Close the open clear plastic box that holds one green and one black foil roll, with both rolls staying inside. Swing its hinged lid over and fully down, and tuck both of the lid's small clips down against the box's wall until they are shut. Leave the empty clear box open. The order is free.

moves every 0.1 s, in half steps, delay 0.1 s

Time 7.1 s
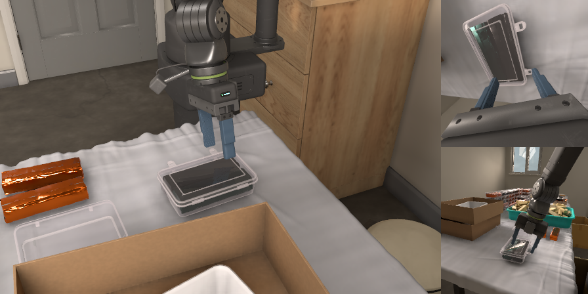C535 R501636436513596475456528585072

R503532494
R503526496
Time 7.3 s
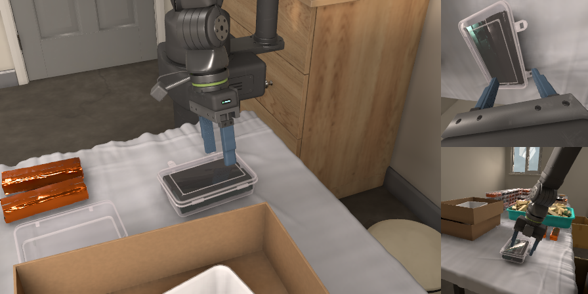C535 R501639435513596475456528586072

R503516496
hold
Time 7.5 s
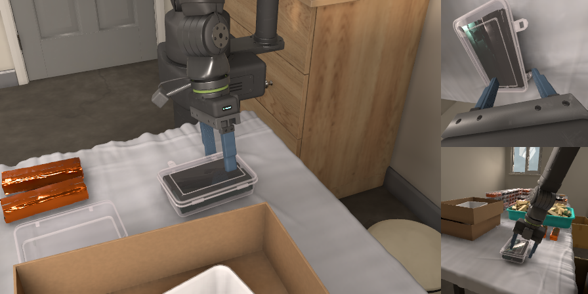C535 R501641435513596475456528586072

hold
R500504500500500500484
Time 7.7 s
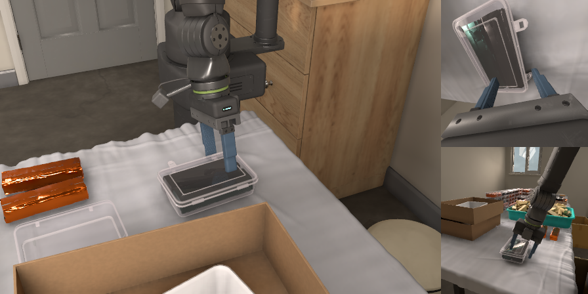C535 R502641435513596475456528585072

hold
hold
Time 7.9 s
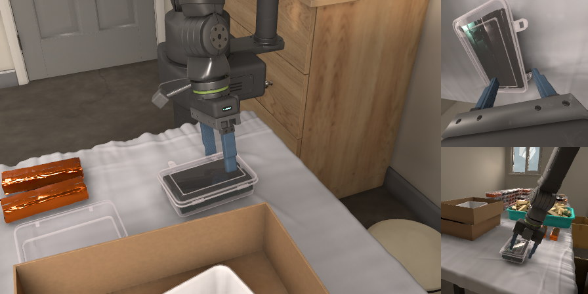C535 R502641435513596475456528585072

hold
hold
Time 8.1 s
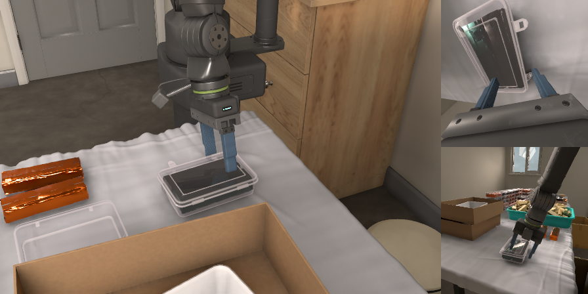C535 R502641435513596474456529585069

R497508504504500503500
hold
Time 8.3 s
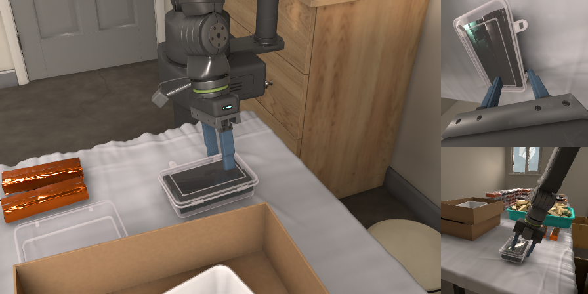C535 R502641435513596474456529585056

hold
hold
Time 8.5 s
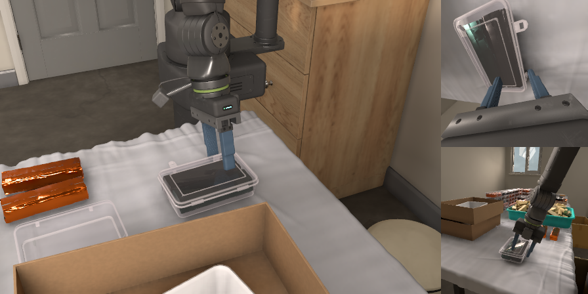C535 R502641435513596475456528585056

R496492499502502500516
R488478498
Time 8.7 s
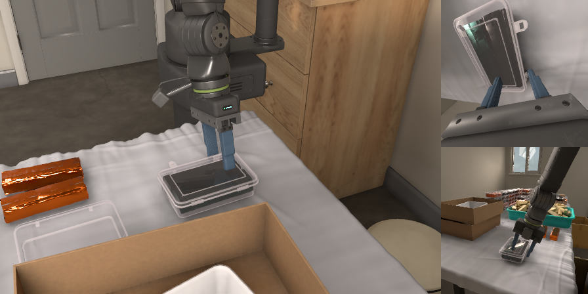C535 R502641435513596475456528585056

R462468485502502500500
R438468473
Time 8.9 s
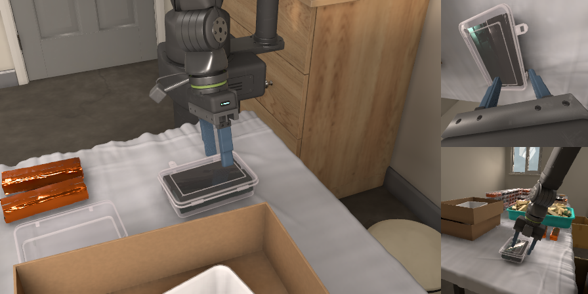C535 R500638434513596475457528586070

R421478462
R424494461
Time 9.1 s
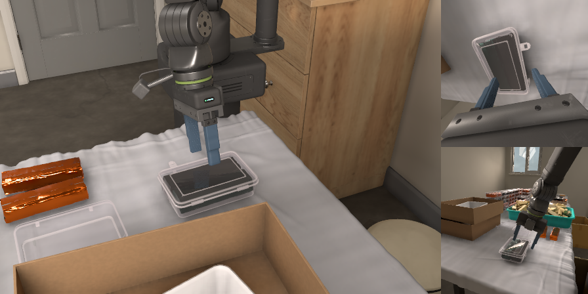C535 R492634431513596475457528586072

R444510470
R470520483
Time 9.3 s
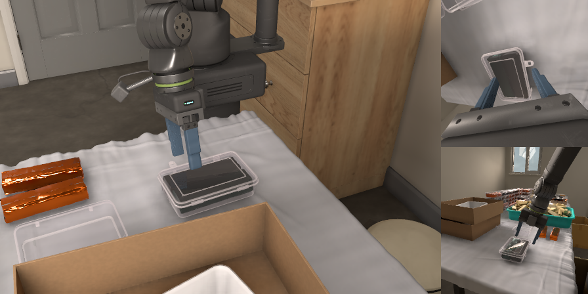C535 R485634427513596476457527586072

R491526492
R498526498
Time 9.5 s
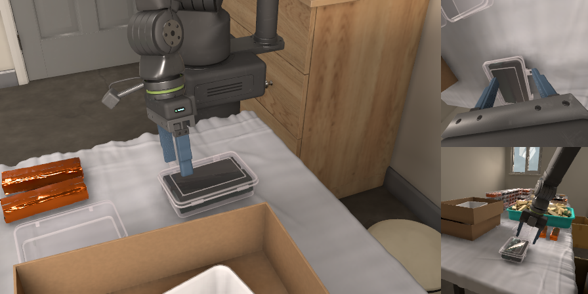C535 R482637425513596476457527586072

R503524496
R503522496
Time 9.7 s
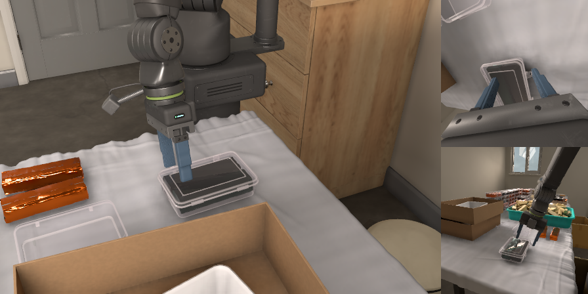C535 R482640425512596476457527586072

R502514498
hold
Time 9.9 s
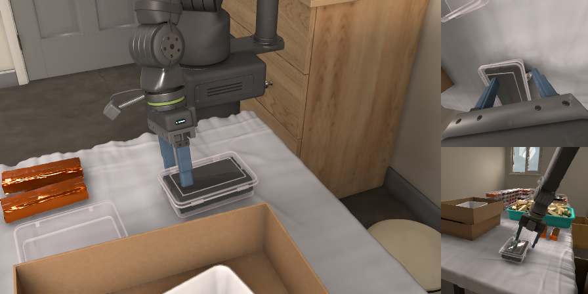C535 R483641425513596476457527586072

R500504500500500500484
hold
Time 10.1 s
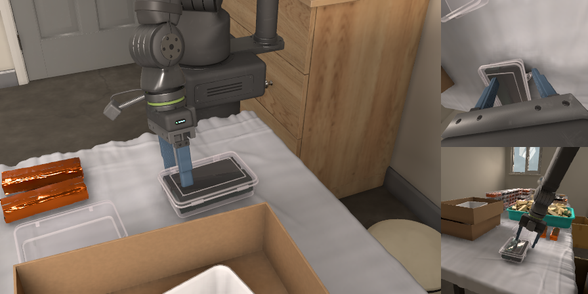C535 R483641425513596475457528586072

hold
R500504500
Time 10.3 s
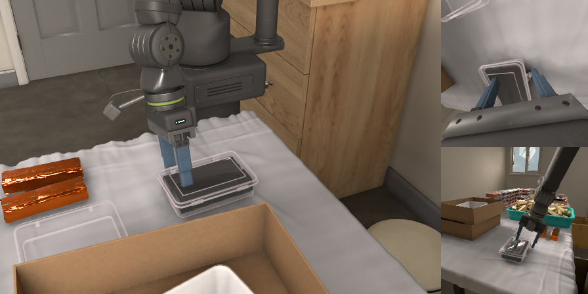C535 R483641424513596475457529586060

hold
hold
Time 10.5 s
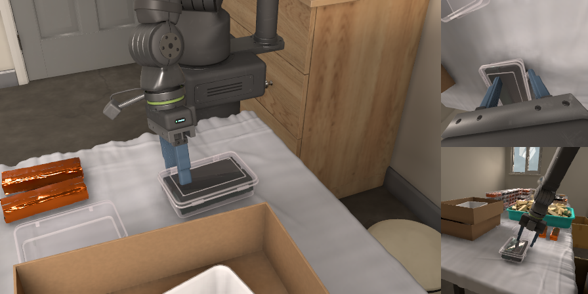C535 R483641425513596475457528586058

hold
hold
R499494504502500502521
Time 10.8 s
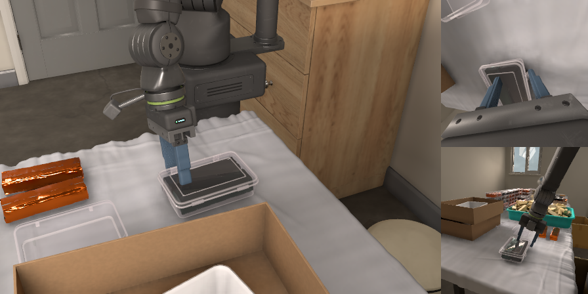C535 R483641425513596475457528586058

R497476508502500502540
R497446508500500500540
